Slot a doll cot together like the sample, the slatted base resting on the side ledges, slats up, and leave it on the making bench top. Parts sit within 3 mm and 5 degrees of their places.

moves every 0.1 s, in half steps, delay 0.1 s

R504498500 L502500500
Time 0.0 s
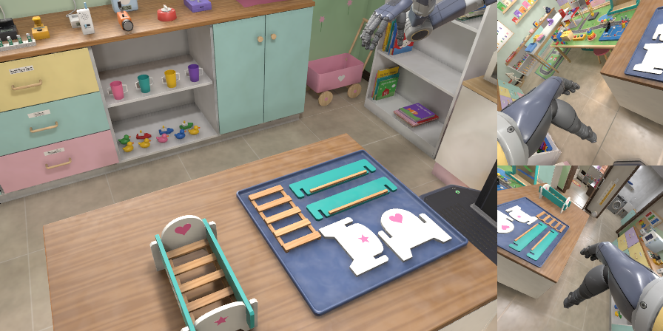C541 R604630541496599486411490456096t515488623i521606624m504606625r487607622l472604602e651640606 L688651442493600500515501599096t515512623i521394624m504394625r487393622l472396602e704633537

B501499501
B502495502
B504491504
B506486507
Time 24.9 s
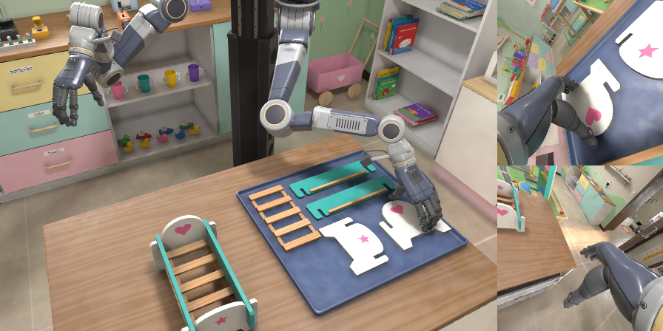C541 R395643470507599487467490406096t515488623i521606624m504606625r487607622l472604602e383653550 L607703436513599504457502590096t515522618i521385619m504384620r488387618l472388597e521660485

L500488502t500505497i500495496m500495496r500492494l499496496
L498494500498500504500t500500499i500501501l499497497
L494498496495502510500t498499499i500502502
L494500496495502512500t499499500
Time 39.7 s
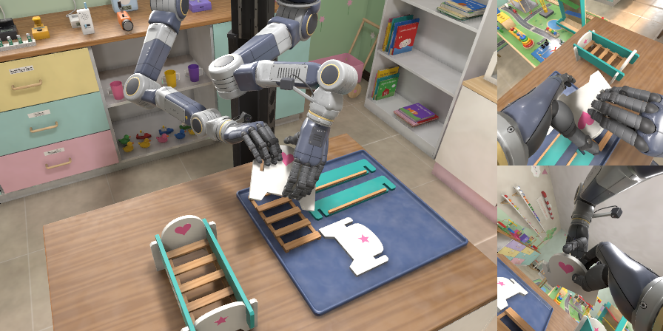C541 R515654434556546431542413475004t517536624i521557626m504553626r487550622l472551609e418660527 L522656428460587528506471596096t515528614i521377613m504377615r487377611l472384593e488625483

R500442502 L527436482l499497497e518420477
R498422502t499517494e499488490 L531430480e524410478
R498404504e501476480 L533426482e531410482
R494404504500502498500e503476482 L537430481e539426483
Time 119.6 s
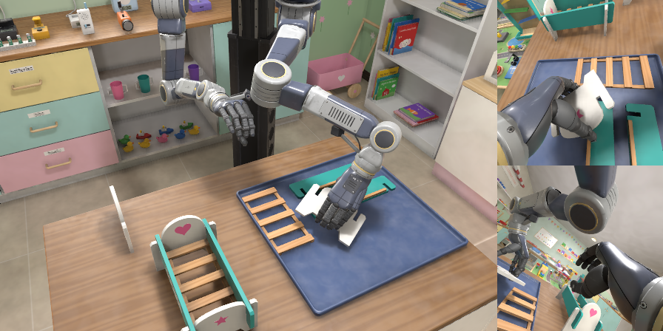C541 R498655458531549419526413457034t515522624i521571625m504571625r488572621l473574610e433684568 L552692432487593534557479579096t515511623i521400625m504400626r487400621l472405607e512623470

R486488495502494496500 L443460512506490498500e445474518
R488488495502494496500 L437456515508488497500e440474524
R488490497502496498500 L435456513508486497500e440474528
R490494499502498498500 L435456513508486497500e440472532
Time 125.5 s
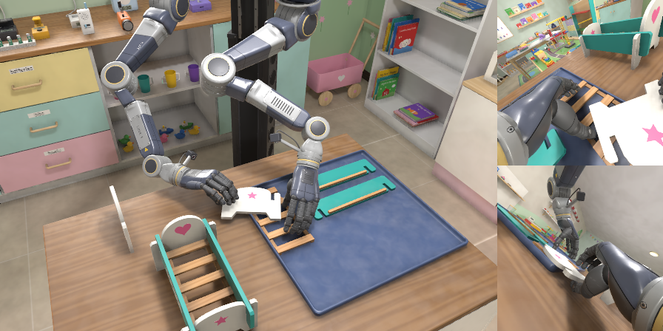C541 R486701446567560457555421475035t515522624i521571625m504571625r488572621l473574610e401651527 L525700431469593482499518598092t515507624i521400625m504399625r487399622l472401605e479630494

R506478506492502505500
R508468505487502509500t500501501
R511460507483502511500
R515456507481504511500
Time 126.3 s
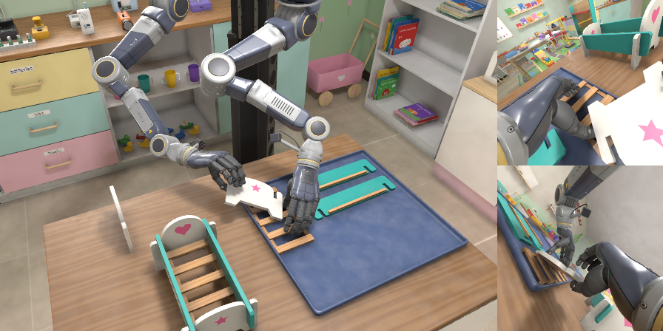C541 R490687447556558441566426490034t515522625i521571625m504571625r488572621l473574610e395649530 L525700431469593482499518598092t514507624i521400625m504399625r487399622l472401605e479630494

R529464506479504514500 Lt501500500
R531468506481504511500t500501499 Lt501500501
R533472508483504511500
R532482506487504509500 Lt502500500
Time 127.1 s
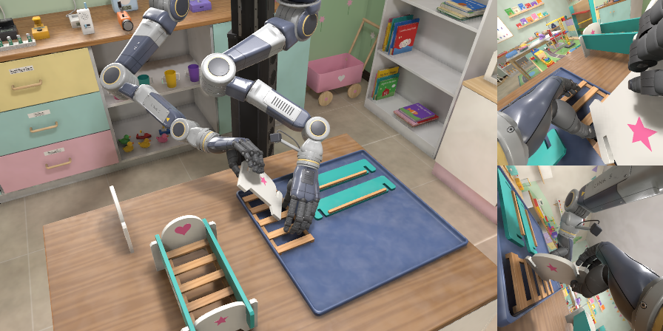C541 R502678448545551427576435501034t515523624i521571625m504571625r488572621l473574610e399655532 L525700431469593482499518598092t515507624i521400625m504399625r487399622l472401605e479630494

R508508501
R504502502
hold
hold
R498502502500504502500t500499500i500495500m500496500r500495500l500496500
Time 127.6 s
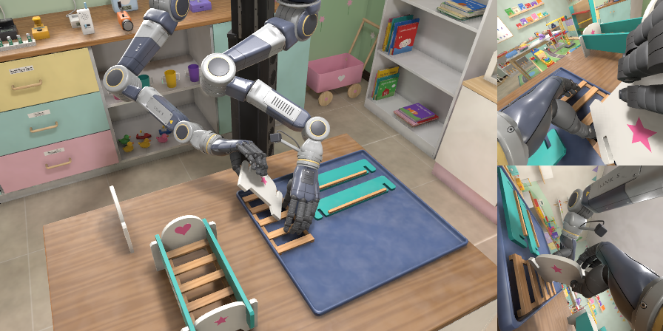C541 R504680448545551427576435501034t515523624i521571625m504571625r488572621l473574610e401656531 L525700431469593482499518598092t515507624i521400625m504399625r487399622l472401605e479630494

R494504502500506502500
R492506505500508502500i500495500m500496500r500495500l500496500
R492506505500508502500i500495500m500495500r500495500l500495500
R496504504500506502500i500495500r500495500l500495500 Lt499500500
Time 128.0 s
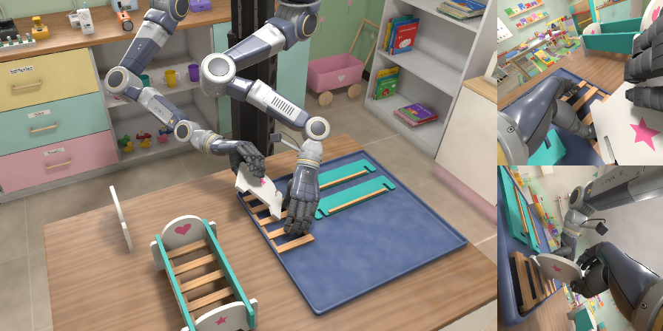C541 R503681448542552426577436498031t515521624i521566625m504568625r488567621l473570610e402659534 L525700431469593482499518598092t516507624i521400625m504399625r487399622l472401605e479630494

R496502502i500495500m500495500r500495500l500495500
R498502502500502500500i500495500m500495500r500495500l500494500
Ri500495500m500495500r500495500l500494500
Ri500495500m500495500r500495500l500494500
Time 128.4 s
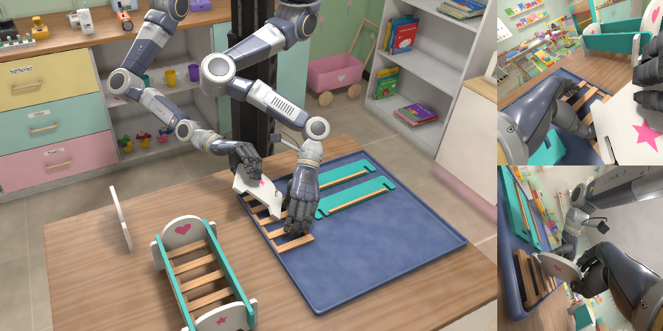C541 R502682448539553424577436496025t515521624i521560625m504562625r488561621l473564610e402661536 L525700431469593482499518598092t515507624i521400625m504399625r487399622l472401605e479630494

Ri500495500m500495500r500495500l500494500
Ri500494500m500495500r500495500l500494500
Ri500495500m500495500r500495500l500495500
Rm500495500r500496500
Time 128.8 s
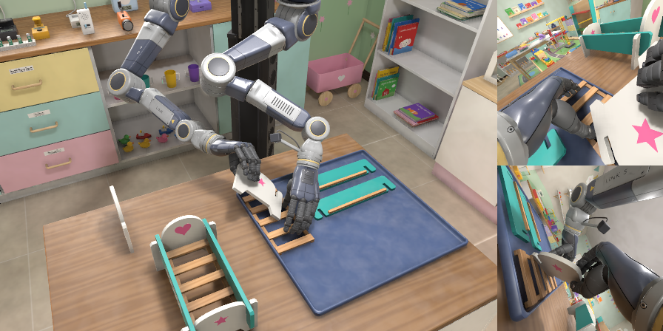C541 R502682448539553424577436496019t515521624i521554626m504556625r488555622l472556610e402661536 L525700431469593482499518598092t515507624i521400625m504399625r487399622l472401605e479630494

Rt500506500i499498499m500500499r500495500l500496499
Rt501512499i499496498m500500499
Rt501517497i499494497m500500499
Rt501516496i500494497m500498499l500499500
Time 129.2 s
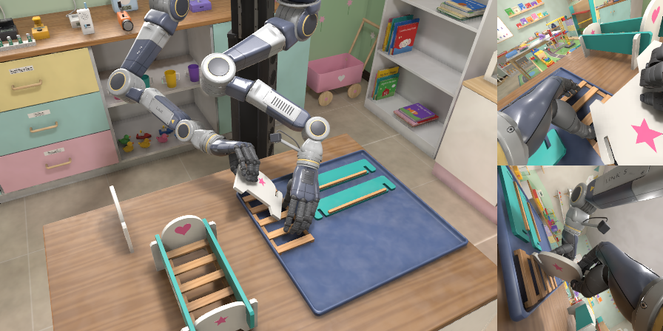C541 R502682448539553424577436496011t515525624i521549625m504553624r487549622l472551609e402661536 L525700431469593482499518598092t515507624i521400625m504399625r487399622l472401605e479630494

Rt501515496i499492497m500496499r500499500l500499500
Ri499488496m500495499l500498500
Ri499486495r500498500
Rt501515496i499485494m500496499
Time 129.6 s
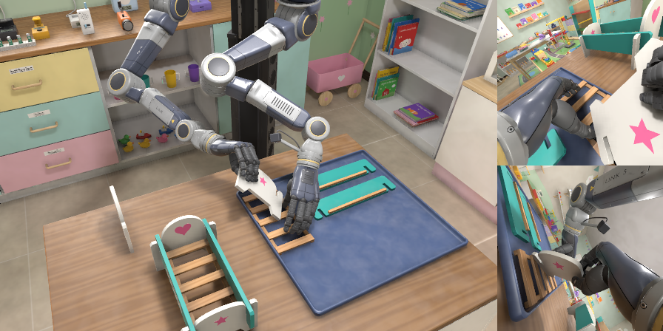C541 R502682448539552424577436496005t515531624i521550625m504550624r487548622l472550609e402661536 L525700431469593482499518598092t514507624i521400625m504399625r487399622l472401605e479630494

Rr500499500
Rt500517495i495488495m500498500 Lt501500500
Lt502500500
R500498502 L500496502t501492500i500509500m500509500r500507500l500505502
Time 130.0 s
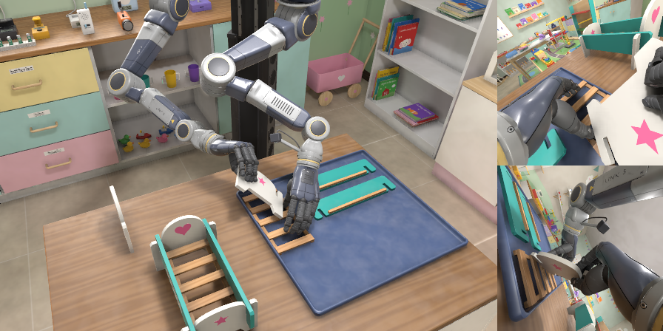C541 R502682448539552424577436495004t516528624i524548625m504548624r487547622l472549609e402661536 L525700431469593482499518598092t514507624i521400625m504399625r487399622l472401605e479630494

R498492502 L502490502t501498500i500502500m500501500l500503502
R494486502500502498500 L506480504500498500500t501494501i500504501m500502500r500507499l500503501
R490484505502506496500 L513472507t501489501i500505501m500503500r500506500l500502501
R486484507505510490500r501497498 L521466518502496498500r500504500
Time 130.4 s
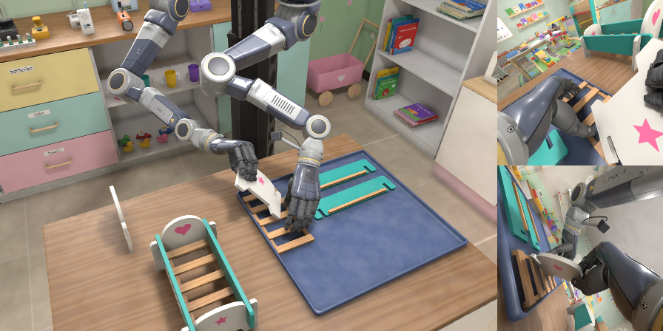C541 R501681448539552424577436495004t515529624i521548625m504548625r487547622l472549609e402661536 L525698431469593482498518598084t515502625i521404626m504403625r487406622l472406607e479629493

R480484507511514485500 L534464530506492494500t500500499i500502499m500505500e498480496
R478488508513516481500 L543466543507488491500t499502499i500500499m500504500e498478496
R478492508514520477500 L552472558509484491500t499505499i500497499m500501500e500488498
R478496508516522475500t503518495m501497498r500498499 L557478568509482489500t500497500i500501500m500502500e498498502
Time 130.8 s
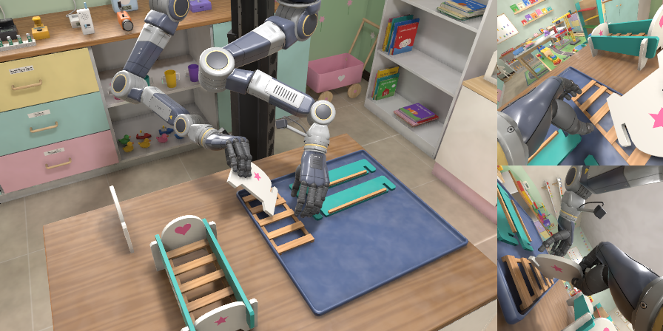C541 R497678449537554424569429483004t514529624i521548625m504548625r488547622l472549609e403667544 L532691436474595484493515599072t515496625i521409626m504409625r487410622l473408608e479625493

R478498508516522475500 L561482572511480489500t500499500
R480498507516522475500 L562490574511480489500t500497500i500503500e508504493
R478498508518522475500 L563498574511480487500t500501500i501500500e510512493
R478496508518522475500 L563506574511480487500i500501500e513518491
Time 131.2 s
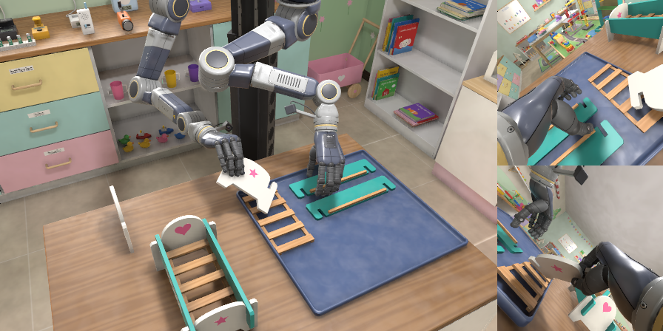C541 R493678450535556425550421464004t515529624i521547625m505548624r487547622l472549609e412678557 L546687452483598488479509597069t515495625i521410625m504410625r487410622l473408608e479625492

R478496508516524475500 L563512574513480489500e519524487
R480498507516524475500 L559518570511482489500e519530489
R481500509516522475500 L555522564509482489500e521530490
R476500508516522477500 L546522555509484491500e520528493
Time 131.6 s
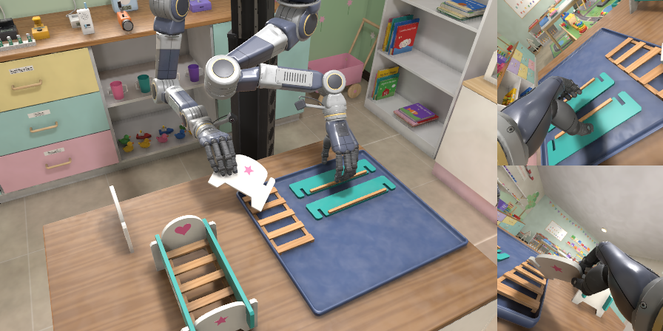C541 R488678452534560427526420446004t515529624i521547625m505548624r487547622l472549609e428684569 L560690467494600495466503594070t515496625i521411625m504410625r487410622l473408608e483631490

R472500506516522477500 L535520544508488493500e518524495
R475496508516522475500 L524518532506492494500e512518499
R475496508516524475500 L513514519
R474494506516524475500 L505508508
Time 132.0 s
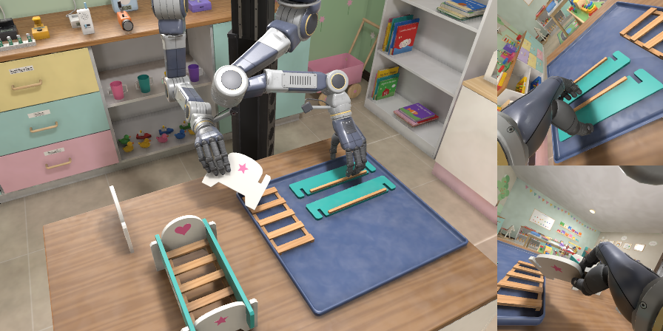C541 R483678453534563430502425434004t515529624i521547625m505548624r487547622l472549609e435685576 L569695477499600500457500590070t515496625i521411625m504410625r487410622l473408608e487636489

R474496506516524473500
R476496508516522473500 L500500502
R478498508518522475500t504518494
R478498508518522475500
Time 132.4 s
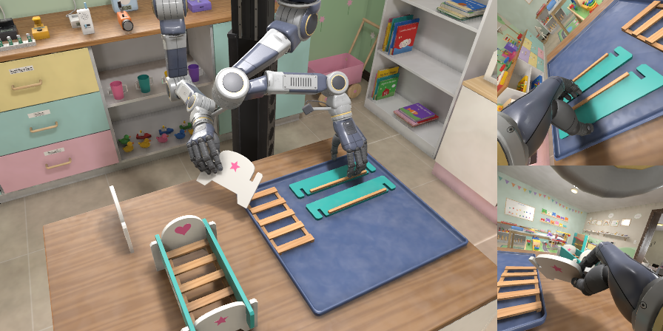C541 R478678454534565432476436427004t515529624i521547625m505548624r487547622l472549609e436685577 L569696478500600500457500590070t515496625i521411625m504410625r487410622l473408608e488637489

R478498508516522475500
R476496508516522475500
R476498508518522475500
R478498508518522475500
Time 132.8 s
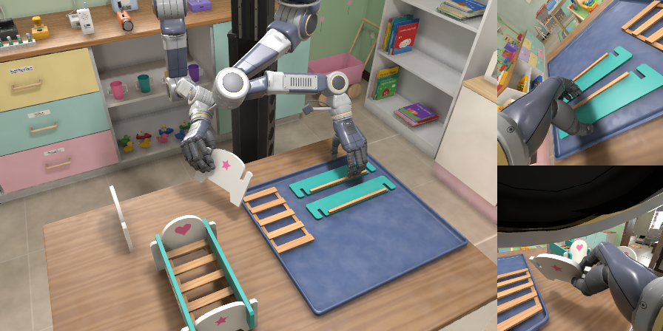C541 R473678456536567435453453426004t515529624i521548625m505548624r487547621l472549609e437685576 L569696478500600500457500590070t515496625i521411625m504410625r487410622l473408608e488637489

R478498508518522477500
R476498508516522477500
R476500508516522475500
R478508508518522475500
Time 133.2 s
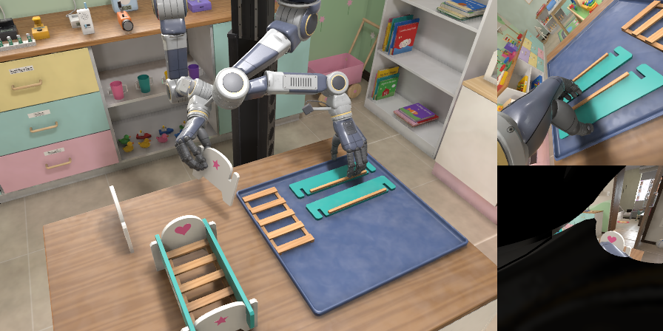C541 R468678457538569438434473430004t516529624i521548625m505548624r487547621l472549609e438685573 L569696478500600500457500590070t515496625i521411625m504410625r487410622l473408608e488637489

R478520506516522477500
R480526505515518481500
R484530505511514483500
R490528505507510487500
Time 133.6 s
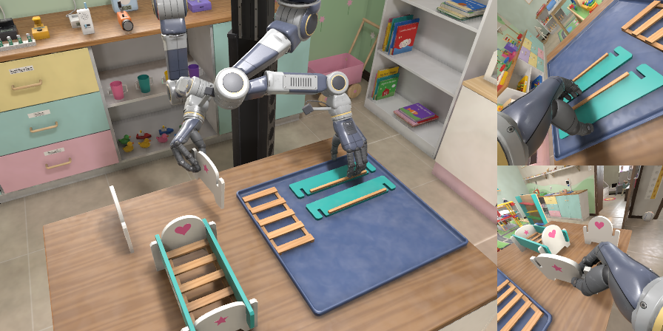C541 R464681458540569439421492439004t516529624i521548625m505548624r487547621l472549609e438685570 L569696478500600500457500590070t515496625i521411625m504410625r487410622l473408608e488637489

R494522504506506494500t503518495m500496498r501499500
R496510502
R498504502
hold
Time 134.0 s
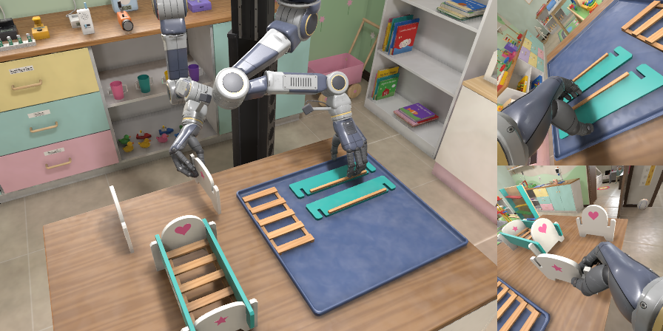C541 R462687459541569441417501444004t516529624i521548625m504547624r488547622l472549609e438685571 L569696478500600500457500590070t515496625i521411625m504410625r487410622l473408608e488637489

hold
hold
R500502502498502500500
R500506502494504500500
R500514504492506501500
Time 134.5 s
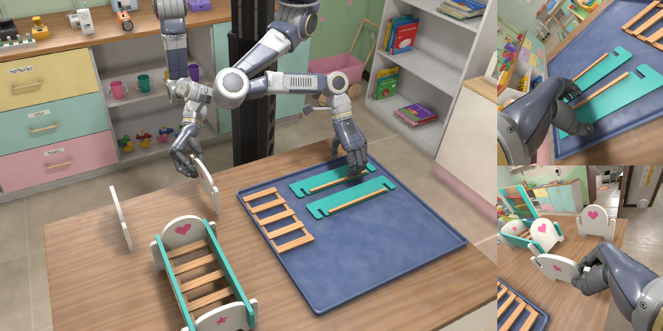C541 R462687459541569440417501445004t516529624i521548625m504547624r488547622l472549609e438685571 L569696478500600500457500590070t515496625i521411625m504410625r487410622l473408608e488637489

R500520504490508501500
R500522504490510501500
R500520502490508501500
R500516502
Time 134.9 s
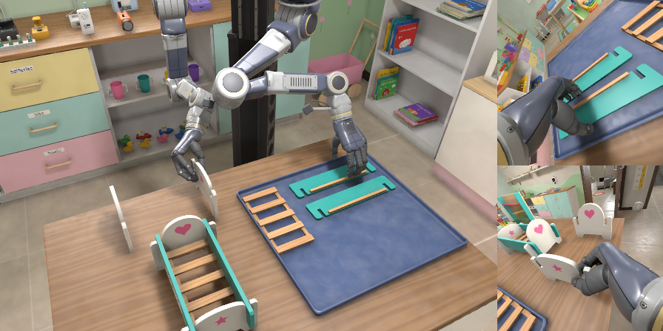C541 R462691459536565434414497450004t516529624i521548625m504547624r488547622l472549609e437685575 L569696478500600500457500590070t515496625i521411625m504410625r487410622l473408608e488637489

R500510502
R498506502
hold
hold
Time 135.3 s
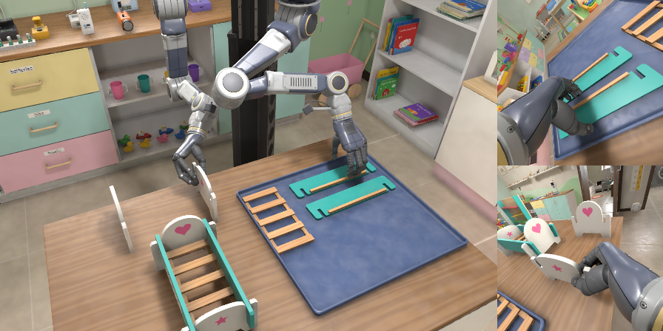C541 R462694459535564432413495451004t516529624i521548625m504547624r488547622l472549609e437685576 L569696478500600500457500590070t515496625i521411625m504410625r487410622l473408608e488637489

R500500504
hold
R500500502
hold
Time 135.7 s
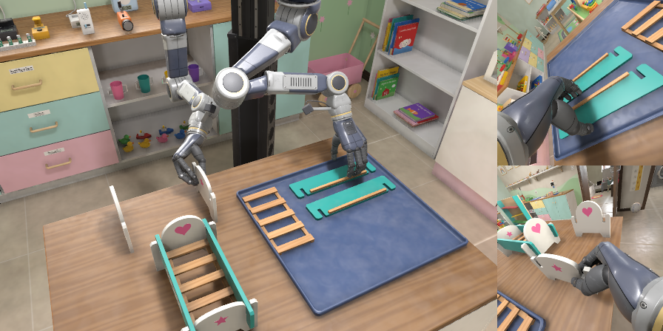C541 R462694459535564432413496451004t516529624i521548625m504547624r488547622l472549609e437685576 L569696478500600500457500590070t515496625i521411625m504410625r487410622l473408608e488637489

hold
Rt501509498i499494498m500498499r499500500 L500504502498498500500
Rt499500500i500501500m500499500r500500501 L500512502
Rt500499500m500502500r500502500l500502500 L500520502496500500500
Rt500498500i500503501m500503500r501503500l500503500 L502526502
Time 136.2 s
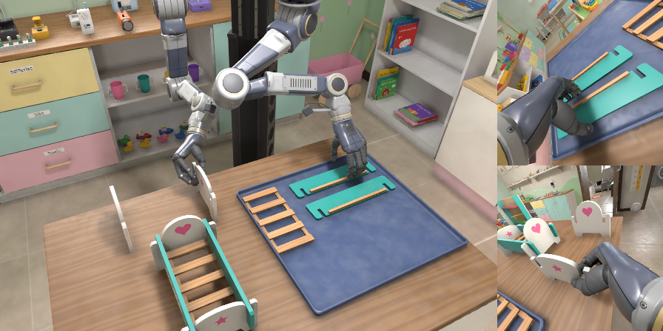C541 R462694459535564432413496451006t516527624i521548625m504547624r488547622l472549609e437685576 L569698478500600499456501590070t515496625i521411625m504410625r487410622l473408608e487638489

R502498504t500498500i500506502m500505500r500505499l499504500 L500526502496500500500
R503494510t500494500i501514501m500513501r500512500l500511500 L500524502
R501484520t500487499i500526499m500517501r500523501l500521501 L500516502
R496476528498500500500t500491500i500521499r500518500l500519501 L500508502
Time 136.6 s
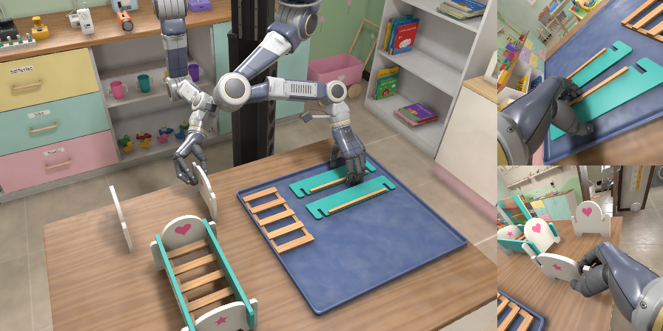C541 R462693460535564432413496451019t516522625i521556626m504557624r488556622l472557609e437685577 L569704478499600497456503590070t515496625i521411625m504410625r487410622l473408608e488641490

R489466539t500498500m500513501r500510499 L500502502
R483460545t499504500r500506499l501507499 L500500502
R479458548t499505500
R479460546
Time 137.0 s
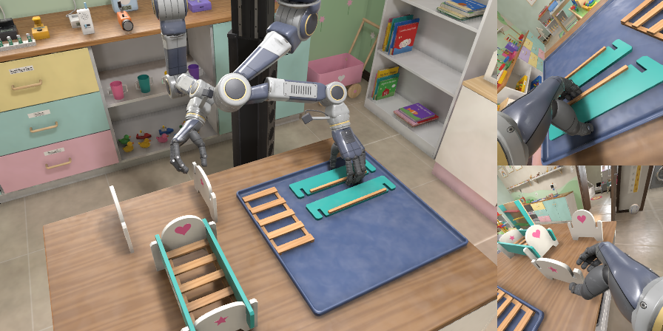C541 R460686468535563431413495451040t515518624i521574625m504572626r488572621l472574609e435685582 L569704478499600497456503590070t515496625i521411625m504410625r487410622l473408608e488642490

R485468535 Lt500500499
R492480525
R497490512
hold
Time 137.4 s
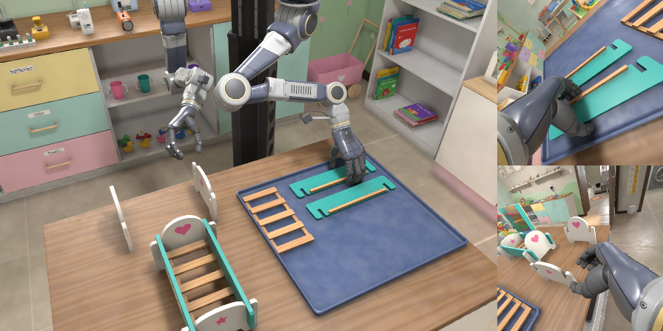C541 R457680475535563431413495451038t515520624i521574625m504573626r488574621l473576609e434685588 L569704478499600497456503590070t515496624i521411625m504410625r487410622l473408608e488642490

hold
Lt500500501
hold
L500500502t500494500i500505500m500505500r500504500l500505501
L500502502t500495500
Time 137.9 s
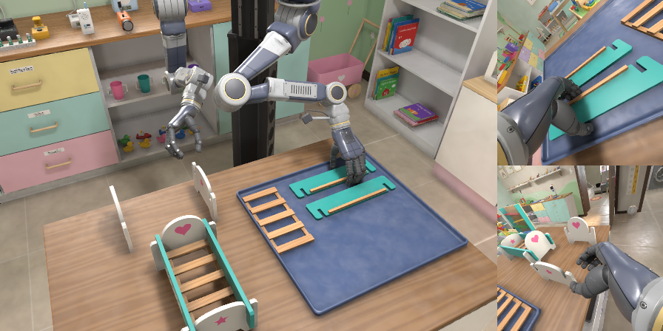C541 R457680475535563431413495451038t515520624i521574625m504573626r488574621l473576609e434685588 L569704478500600497456503590069t515495625i521411625m504410625r487410622l473408608e488642490

L500504502498500498500i500505500m500505500r500504500l500505500
Li500501500m500501500r500503500
L500506500t500492500i500503500m500501500
L500508500498500498500t500486500i500506500m500503500
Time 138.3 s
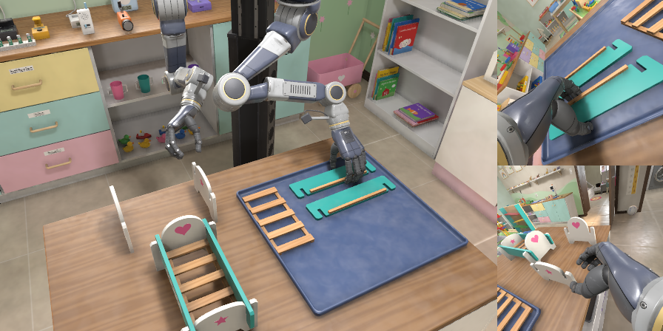C541 R457680475535563431413495451038t515520624i521574625m504573626r488574621l473576609e434685588 L569704478500600496456503590062t515493624i521416625m504415625r487415622l473415609e488642491

Lt501483499i500507499r500505500l500503500
Ll500504500
Lt500498500i500497500m500499500r500499500l500499500
Li500496500l500498500
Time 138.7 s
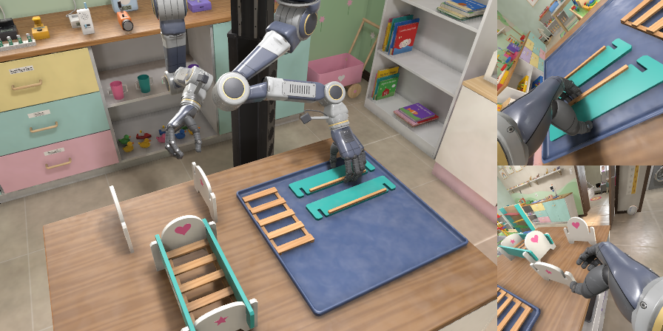C541 R457680475535563431413495451038t515520624i521574625m504573626r488574621l473576609e434685588 L569704478501600497456503590057t515491624i521419625m504418625r487419622l473418609e488642491

Lt499498500
Li500499500l500499500
Lt500493500i500505500m500505500r500505500l500506500
L500506500
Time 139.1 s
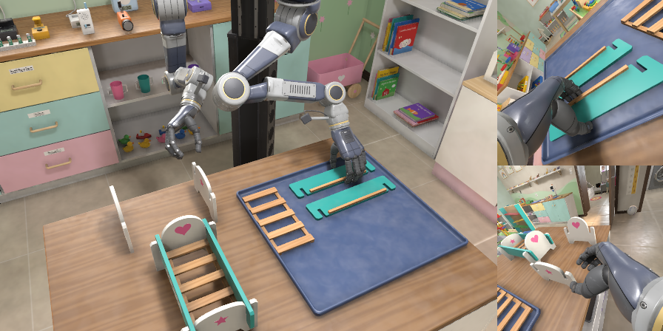C541 R457680475535563431413495451038t515520624i521574625m504573626r488574621l473576609e434685588 L569704478501600496456504590061t515492624i521416625m504417625r487416622l472415609e488642491

Lt500494500i500505500m500505500r500505500l500506500
Lt500497500i500501500m500501500r500505500l500503500
Lt500491500i500503500m500501499r500501500
L500504500t501484499i500505500m500503499r500501499
Lt501480498i500507499m500504499r500502499
L502500500t501481499
L502496500t501481498i500508499m500505499r500502500l500501500
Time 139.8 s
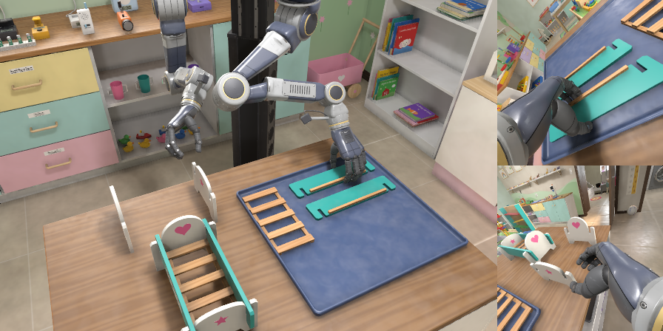C541 R457680475535563431413495451038t515520624i521574625m504573626r488574621l473576609e434685588 L569704478501600496456504590056t515491624i521421625m504420625r487420621l472423609e488642491

L504490502500500496500e496492500
L506484506501500492500e492488501
L513480509503500490500t500482498
L519484513503500490500
